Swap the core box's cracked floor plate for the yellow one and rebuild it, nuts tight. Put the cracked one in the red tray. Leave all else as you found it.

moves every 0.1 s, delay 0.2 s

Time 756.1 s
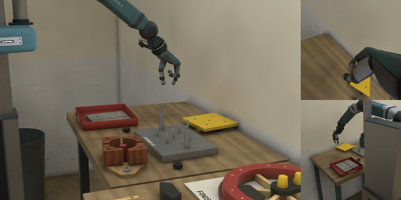C514 R520586679493600497592508538017t515524624i515569625m506543574e429484639

B564500500
B562500500
B557500500
B548500500
B536500500
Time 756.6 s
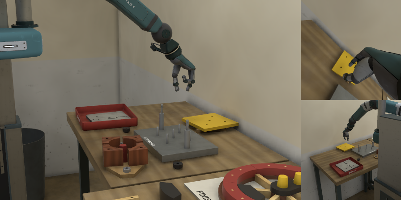C514 R532586650492600497592508538017t515524624i515569625m506543574e441484611

B521500500
hold
hold
hold
hold
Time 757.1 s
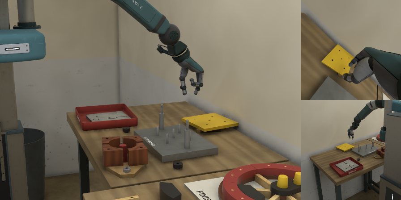C514 R537586638492600497592508538017t515524624i515569625m506543574e447484596

hold
hold
hold
hold
hold
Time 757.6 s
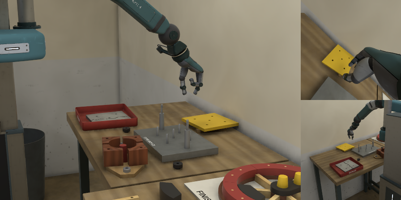C514 R537586638492600497592508538017t515524624i515569625m506543574e447484596

hold
R500500499
R500500498 B500500502
R501500497 B500500503
R501499497500501500500 B500500505
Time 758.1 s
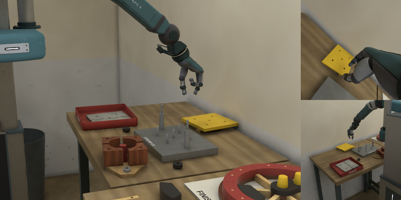C514 R537586638493600497592508538017t515524624i515569625m506543574e447484596

R501499496 B500500506
R501500495 B500500508
R502500494500501500500 B500500509
R503500492 B500500511
R503499490500502500500 B500500512
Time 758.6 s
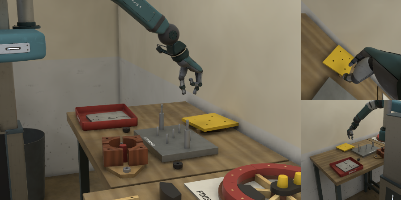C514 R537586639492600497592508539017t515524624i515569625m506543574e447484596

R504499488500502500500 B500500513
R505500486500502500500 B500500514
R505500485500502500500 B500500515
R505500484500503500500 B500500516
R506500482500503500500 B500500517
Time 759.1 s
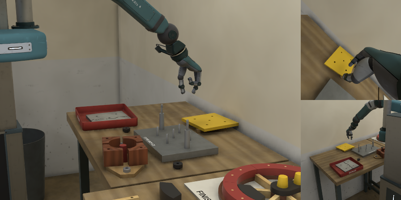C514 R536586641492600497591508540017t515524624i515569625m506543574e447484598

R507500480500503500500 B500500518
R507500479500503500500 B500500520
R508500479500504500500 B500500521
R508500477500504500500 B500500521
R509500475500504500500 B500500522
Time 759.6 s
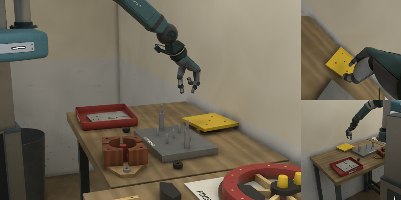C514 R535586643493600497591508541017t515524624i515569625m506543574e447483599

R509499474500504500500 B500500523
R510499473500504500500 B500500524
R510499473500504500500 B500500524
R511500471500505500500 B500500524
R511500471500505500500 B500500525
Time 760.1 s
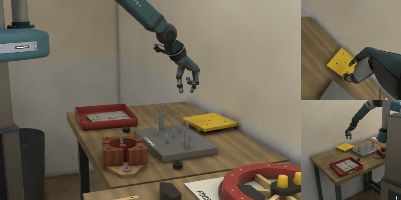C514 R535586645493600497591508542017t515524624i515569625m506543574e448481600

R511500470500505500500 B500500525
R511500470500505500500 B500500526
R511500469500505500500 B500500526
R511500468500505500500 B500500527
R511499469500505500500 B500500526
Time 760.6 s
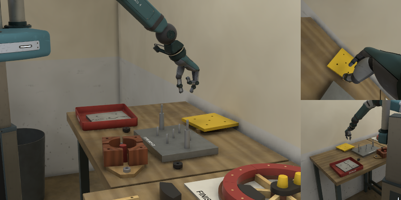C514 R534586646493600497590508542017t515524624i515569625m506543574e449480601

R512499468500505500500 B500500526
R513499468500505500500 B500500526
R512500468500505500500 B500500526
R512500468500505500500 B500500526
R511500468500505500500 B500500525
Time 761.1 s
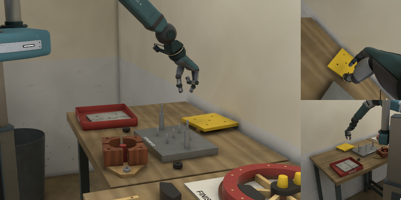C514 R534586646493600497590508542017t515524624i515569625m506543574e449479602

R512500468500505500500 B500500525
R512500469500505500500 B500500524
R511500469500505500500 B500500524
R511500470500505500500 B500500523
R511500471500504500500 B500500523
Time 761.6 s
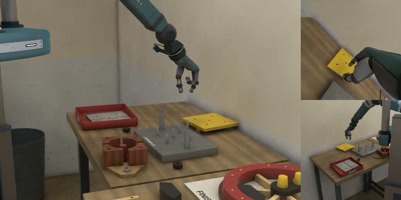C514 R534586646493600497591508542017t515524624i515569625m506543574e450477602

R511499471500504500500 B500500522
R510499472500504500500 B500500521
R510499473500504500500 B500500520
R510500474500504500500 B500500519
R510500475500504500500 B500500518
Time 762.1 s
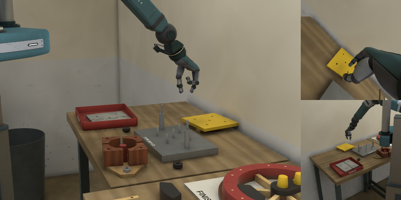C514 R534586645493600497591508542017t515524624i515569625m506543574e451476602

R509500476500504500500 B500500516
R508500477500504500500 B500500516
R507500478500503500500 B500500515
R507500480500503500500 B500500514
R507500482500503500500 B500500512
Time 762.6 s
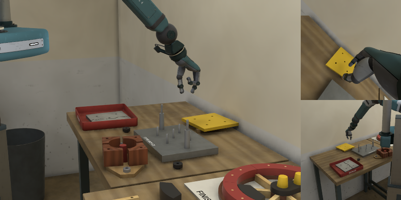C514 R535586643493600497591508540017t515524624i515569625m506543574e452475602

R507500483500503500500 B500500510
R506500484500502500500 B500500509
R505500486500502500500 B500500508
R504500488500502500500 B500500507
R503499490500502500500 B500500505
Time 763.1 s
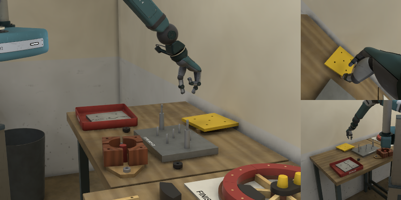C514 R536586641493600496591508540017t515524624i515569625m506543574e452475602

R503499491 B500500504
R503500492500501500500
R502500494
R501500495500501500500
R501500496
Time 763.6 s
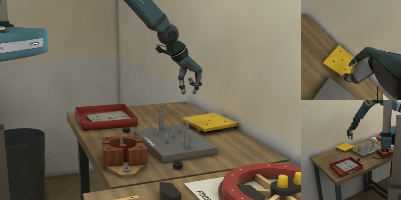C514 R537586640493600496592508539017t515524624i515569625m506543574e453475601

R501500497
hold
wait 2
B500500502
B500500508
B500500517
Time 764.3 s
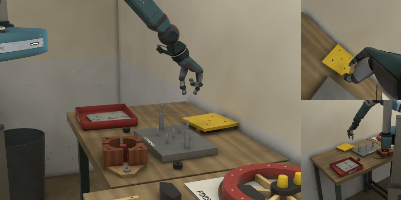C514 R537586638493600496592508538017t515524624i515569625m506543574e453475600

B500500527
R499500501 B500500536
B500500544
B500500551
R500499500 B500500558
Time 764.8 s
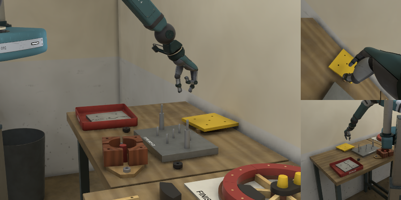C514 R532586650493600496589508544017t515524624i515569625m506543574e451475607

B500500565
R499500501 B500500571
R499500501 B500500576
B500500580
B500500583
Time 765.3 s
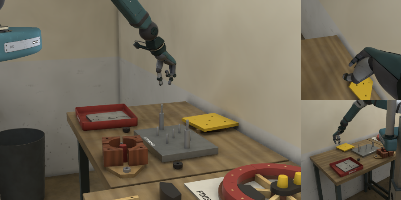C514 R513586685494600495578508562017t515524624i515569625m506543574e443475625

B500500585
B500500586
B500500587
B500500586
B500500584
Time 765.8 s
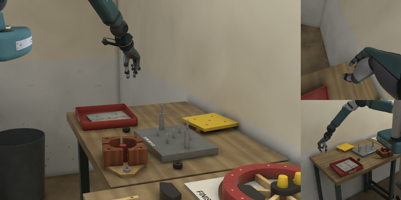C514 R474586724496600493556508582017t515524624i515569625m506543574e425475646

B500500581
B500500578
B500500573
B500500567
B500500561
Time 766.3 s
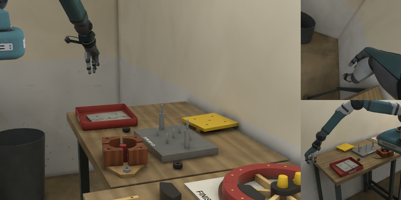C514 R426586750498600492529508595017t515524624i515569625m506543574e402475661

B500500554
B500500547
R501500500 B500500538
B500500530
R501500499 B500500521
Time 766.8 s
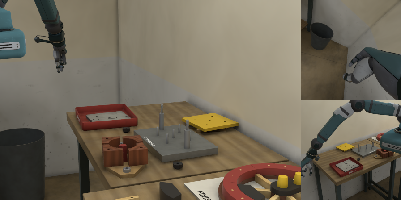C514 R388586759500600492508508599017t515524624i515569625m506543574e384475667

R501500499 B500500512
hold
hold
hold
R519501497500503500500 B500500500
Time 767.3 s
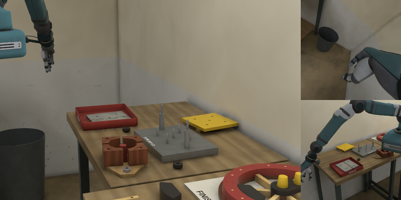C514 R376586760500600492502508600017t515524624i515569625m506543574e378475668

R539503494500507500500
R553504492500509500500
R557505491500509500500
R558505491500510500500
R558505491500510500500
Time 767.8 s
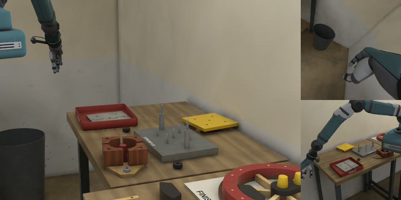C514 R389587758500600492509508599017t515524624i515569625m506543574e384474668

R559505492500510500500
R559505491500509500500
R560505490500509500500
R559504490500509500500
R559505487500509500500
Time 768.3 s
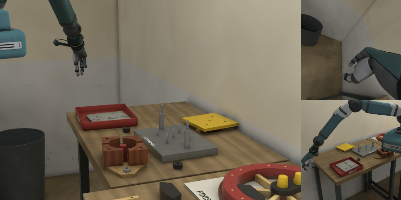C514 R418590754498600492527508596017t515524624i515569625m506543574e398477666

R558505485500509500500
R557505481501510500500
R555505478501510500500
R554504474500509500500
R553504472500509500500
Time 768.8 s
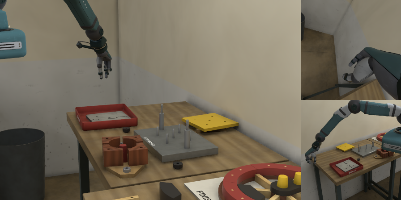C514 R448593747497600492542508590017t515524624i515569625m506543574e411482662

R552505470500509500500
R551505469500509500500
R551505468500509500500
R551504468500509500500
R550505467500509500500
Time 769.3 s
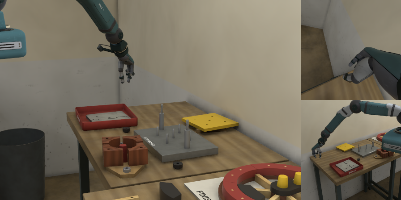C514 R474595733495600493557508582017t515524624i515569625m506543574e424484655

R550504467500509500500
R549502465501509499500
R547501462500509500500
R543499459500509500500
R540498456500510500500
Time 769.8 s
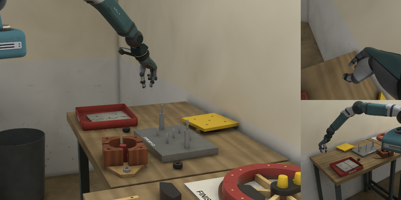C514 R499597717494600494570508571017t515524624i515569625m506543574e435489647

R537496453500510500500
R535494451500509500500
R532493450500509499500
R530493449500509499500
R529492448500509500500
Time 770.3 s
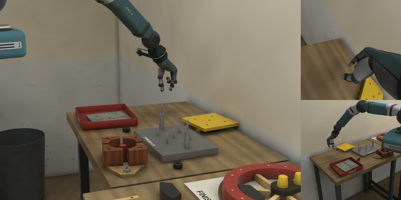C514 R519596694493600495581508558017t515524624i515569625m506543574e444488636

R530492448500509500500
R530492448500509500500
R530492449500509500500
R530495449500509500500
R531501452500509500500
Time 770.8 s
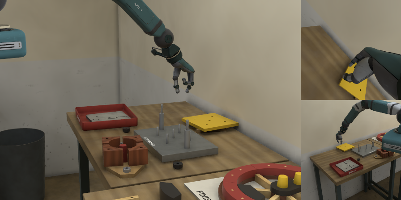C514 R534592668493600497589508544017t515524624i515569625m506543574e451483623

R530519463500507500500
R528535478500504500500
R521543492500502500500
R514538500
R506523502
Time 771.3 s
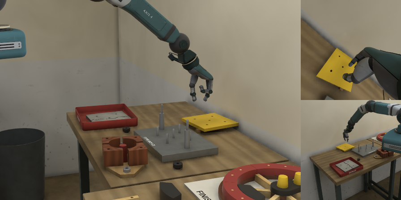C514 R549598648492600498595508532017t515524624i515569625m506543574e457496613

R501509501
hold
hold
hold
R500500501
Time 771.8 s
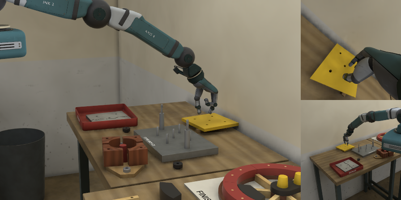C514 R553608648492600498595508531017t515524624i515569625m506543574e456514612

R500500502500499500500
R499500503
R498502503
R499504502
R500511500
R500516500
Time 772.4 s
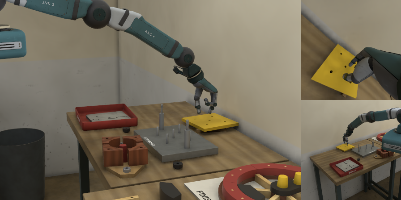C514 R553608649493600498595508532017t515524624i515569625m506543574e455514613

R500513500
hold
R500500500
hold
hold
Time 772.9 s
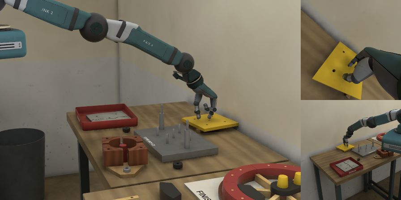C514 R552613650492600498595508532017t515524624i515569625m506543574e453525612

Re503493501
R500499500e506486502
Re507484502
Re506487502
R500500500e505491501
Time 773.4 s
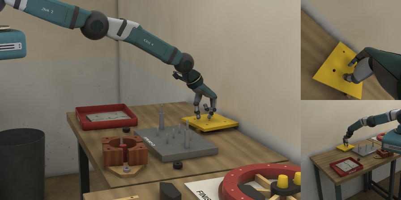C514 R552613650493600498595508532017t515524624i515569625m506543574e454522612

Re503494501
hold
hold
hold
hold
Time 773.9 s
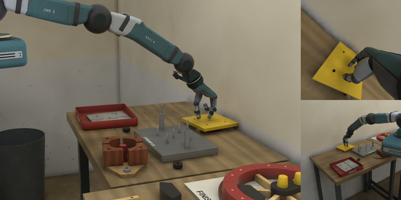C514 R552613650493600498595508532017t515524624i515569625m506543574e456518613

R500505499
R499509499
R495508500499499500500
R491503501
R487503502500499501500
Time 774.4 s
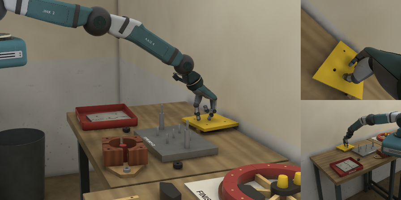C514 R552615649493600498595508532016t515524624i515568625m506543574e456520613

R486504503500499501500
R486504503
R486504503
R486504503500499501500i501496500
R486502503
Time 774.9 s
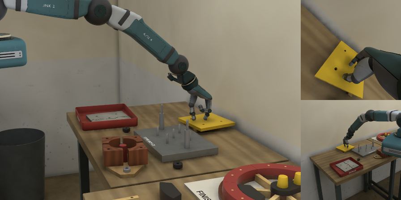C514 R547615650494600497594507533018t515524624i514572625m506543574e456511614

R489495502499499502500i501495500
R494486502
R499480501i500498500
R500481501500500500500i500501500
R500488500
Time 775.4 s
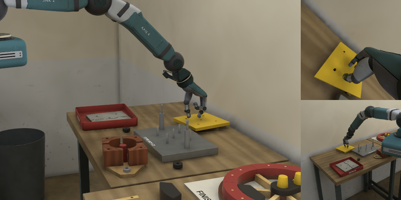C514 R543611651493600497593508535016t515524624i515568625m506543574e456503615

hold
hold
hold
R513500490502502494500t500495500i500506500
R526499479504505488500
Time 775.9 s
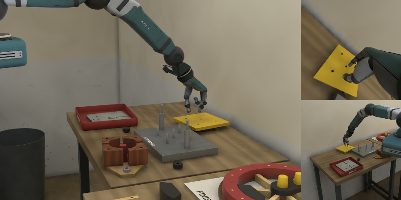C514 R543607651493600497593508535017t515524624i515569625m506543574e456498615

R534499471506506484500t500496500
R537499469506506483500
R534501471505506483500
R530504475504505485500
R520513482502503489500
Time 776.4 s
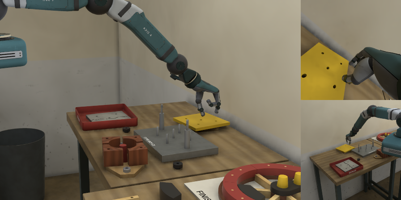C514 R558607640515599504595484526024t515519624i515575626m506543574e458502610

R511522490501502494500
R504524496501501497500
R501519499
R499511502
R498504505500499500500
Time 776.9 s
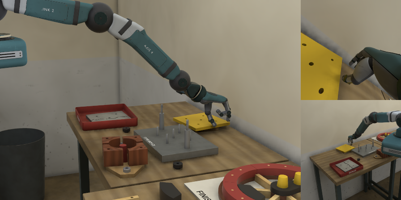C514 R566615634528596507593471521024t515519624i515575626m506543574e458517605

R497500507
R496498506500499500500
R496498506500499500500
R497497505
R499491502
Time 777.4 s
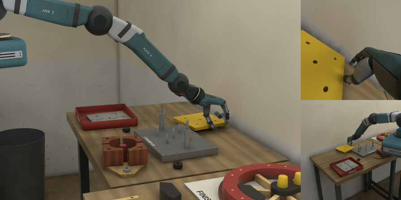C514 R565616636528596507593471522024t515519624i515575626m506543574e458519606

R501483498
R502473497
R501470498
R500479499
hold
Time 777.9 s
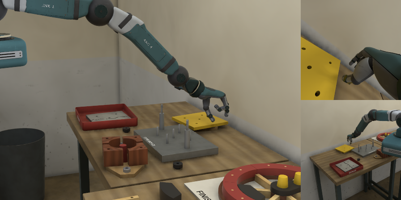C514 R565608636529596507593470523024t515519624i515575626m506543574e458511607

R500500500
hold
R500497500
R499481500
R498464502498498499500t500494500i499506500
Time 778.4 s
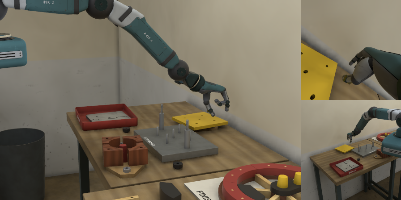C514 R565605636528596507593471523024t515519624i515575626m506543574e459506607

R491460507494494497500t500482500i499518500
R482470512490490496500t500480500i500519500
R478484515487487496500
R477495516486486496500
R477500516486486495500
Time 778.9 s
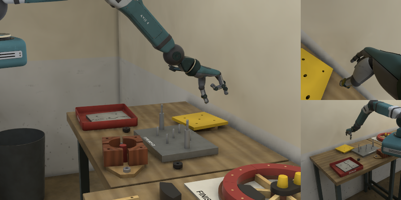C514 R560590639532595501589469535050t515503625i515592626m506543574e457490608

R476501516487486494500
R476501516487486494500
R476501516486486494500
R477501515486486494500
R476501516487486494500
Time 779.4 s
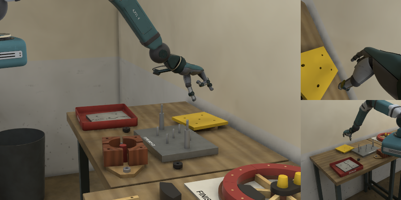C514 R548589647543589488573473563055t515498624i515594626m506543574e453482613

R476501516487486494500
R476502515487486493500
R477501514487486493500
R476502515487486493500
R476502514487486493500
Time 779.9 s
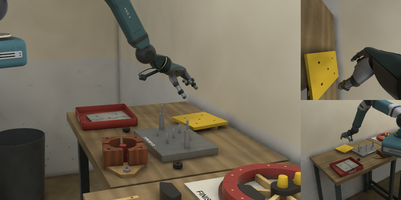C514 R537590654558579480552484584055t515498624i515594626m506543574e450477618

R476502514488487492500
R480501512489488493500
R484501510491491495500
R491500506495495497500
hold
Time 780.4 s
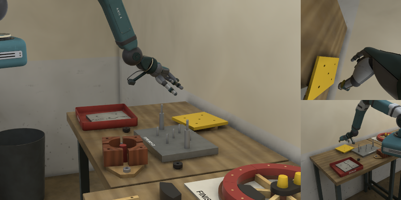C514 R526590661572566479530498596055t515498624i515594626m506543574e446475624

hold
hold
R501517499
R503534499
R505547499
R506549500500501500500
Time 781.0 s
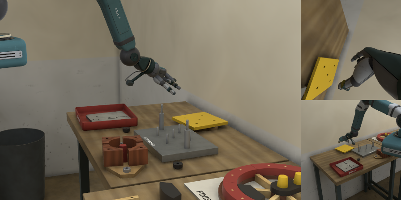C514 R525592662574564479527500596055t515498624i515594626m506543574e446476625

R504545499
R503539499
R503532499
R503526499499500500500
R503518499499499498500
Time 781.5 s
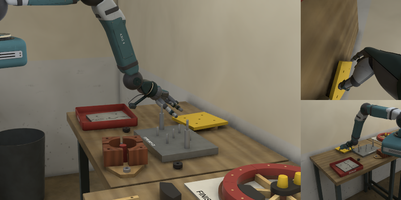C514 R527615661574564478528500596055t515498624i515594626m506543574e451498627

R503512499499498495500
R505506500499498494500
R506502500499499495500
R506502498499499496500
R504502496
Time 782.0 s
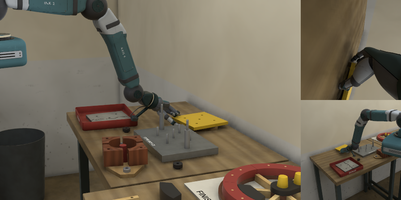C514 R529623661577560479526500596055t515498624i515594625m506543574e451508626

R503502495500501499500
R503502495500501499500
R503502496499500497500
R502501497499499496500
R502500498499499495500m499500502
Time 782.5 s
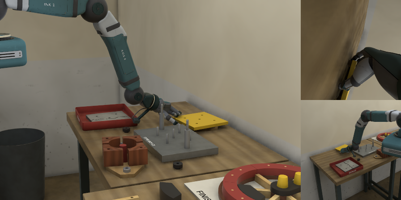C514 R531623660580556479526500597055t515498624i515595626m506543573e451510625

R502499499500499495500i499500500
R502498499499499495500t500501500
R502497499499499495500
R502495499498499494500m500501501
R502493499498498494500t498501500
